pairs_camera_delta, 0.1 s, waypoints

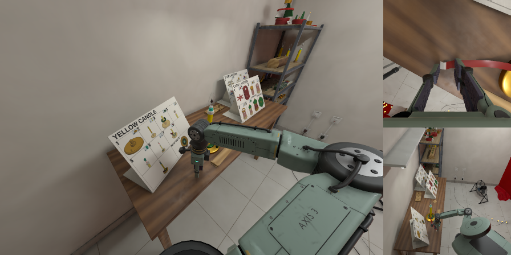R 29 208 617, 0 81 59, 20 -58 79, 32. Base. Camera 1341, 0 -81 -59

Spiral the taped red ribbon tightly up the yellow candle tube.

position x=-1 y=+2 z=+1 rotation rx=+0.0 ry=+0.0 rz=+0.0 | base forward=+0 left=+0 turn_left=+0.0
